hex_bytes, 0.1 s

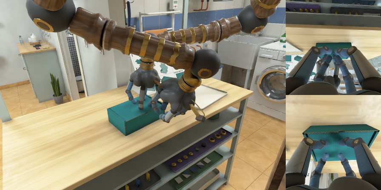R -18 421 778, -13 98 11, -98 -15 13, 53, tips 0 -35 179, 37 1 179, 0 37 179, -37 0 179. L 65 386 626, -35 81 46, -22 41 -88, 20, tips 0 20 179, 20 0 179, -1 -20 179, -20 1 179. Base. Camera 1377, -2 44 90, 100 4 0

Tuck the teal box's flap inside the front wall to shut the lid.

800800800800800800A6B8007E9809800800800800800800800800800800800800800800800E58800800800800800800800800800800800800800800800
